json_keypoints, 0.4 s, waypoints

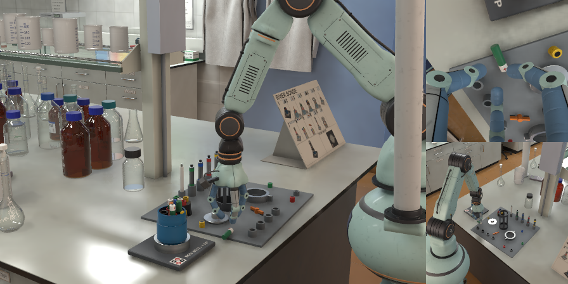R 378 159 870, -1 -4 -100, 71 -70 2, 30, tips 0 -24 147, 20 11 146, -20 11 146. Base. Camera -303 1311 1446, 52 -81 -27, -84 -54 1
{"arm": {"points": [378.9, 163.4, 990.0, 360.2, 176.8, 869.5, 396.1, 141.4, 870.6], "thumb": [0.0, -23.8, 146.5], "index": [19.7, 11.5, 146.3], "middle": [-19.9, 11.5, 146.2]}, "base": [0.0, 0.0, 0.000]}

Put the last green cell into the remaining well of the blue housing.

{"arm": {"points": [377.3, 187.8, 988.7, 356.5, 174.1, 868.9, 401.7, 159.4, 872.2], "thumb": [0.0, -21.7, 147.1], "index": [19.5, 11.4, 146.7], "middle": [-18.9, 11.2, 146.6]}, "base": [0.0, -0.2, 0.000]}
